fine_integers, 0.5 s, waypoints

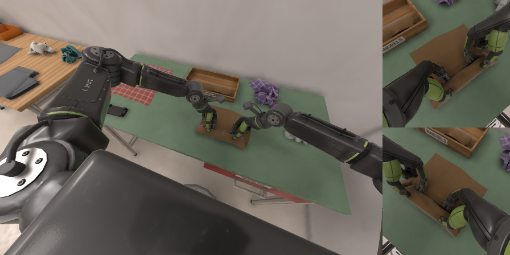R 441 -54 883, -48 29 -83, 87 24 -42, 23, tips 16 28 125, 23 66 125, 6 65 126, -10 40 66, -22 39 60. L 436 61 883, -48 -30 -83, -88 22 43, 22, tips 15 -28 124, 23 -65 125, 6 -65 125, -10 -40 66, -21 -39 59. Base. Head 22 58. Camera 88 26 1428, 49 20 -85, 38 -93 0
44136,-5392,88262,-16443,-19522,1209,2295,1570,2751,12457,2346,6562,12522,628,6531,12567,-1012,4036,6633,-2164,3899,6004,43641,6128,88294,16605,-19349,-1183,2232,1529,-2779,12442,2335,-6511,12519,575,-6513,12547,-953,-4000,6603,-2096,-3937,5923,0,0,0,3855,10120

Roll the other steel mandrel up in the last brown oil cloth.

45616,-5385,88391,-16993,-20698,-106,2130,1468,2944,12358,2345,6575,12524,629,6606,12511,-1042,4067,6641,-2142,3905,6003,45194,6134,88398,17162,-20506,116,2204,1505,-2844,12431,2383,-6470,12566,573,-6527,12551,-953,-3993,6599,-2153,-3933,5891,2,-2,1,3828,10120
